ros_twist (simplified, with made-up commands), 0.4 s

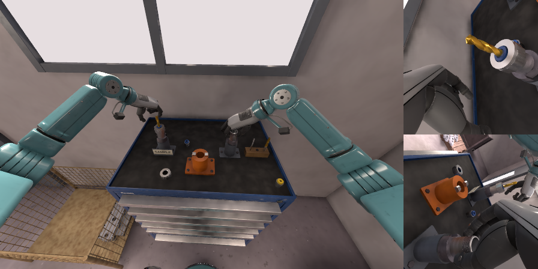R 542 -107 121, 35 3 -93, -9 100 0, 28, tips 15 24 125, 21 67 125, 4 66 125. L 626 250 136, 31 20 -93, -55 84 0, 34, tips 15 -13 124, 15 -81 125, 6 -43 74. Base. Camera 130 4 479, 75 3 -66, 4 -100 0

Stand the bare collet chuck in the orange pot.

right_twist: {linear: {x: 0.000, y: 0.000, z: 0.017}, angular: {x: 0.00, y: 0.00, z: 0.00}}
right_gripper: {position: 0.009}
right_thumb: {thumb_x: 0.006, thumb_y: 0.062, thumb_z: -0.022}
right_index: {index_x: -0.002, index_y: -0.046, index_z: -0.014}
right_middle: {middle_x: -0.001, middle_y: -0.027, middle_z: -0.008}
left_twist: {linear: {x: 0.000, y: 0.000, z: 0.000}, angular: {x: 0.00, y: 0.00, z: 0.00}}
left_gripper: {position: 0.034}
left_thumb: {thumb_x: 0.000, thumb_y: 0.000, thumb_z: 0.000}
left_index: {index_x: 0.000, index_y: 0.000, index_z: 0.000}
left_middle: {middle_x: 0.000, middle_y: 0.000, middle_z: 0.000}
cmd_vel: {linear: {x: 0.000, y: 0.000}, angular: {z: 0.000}}
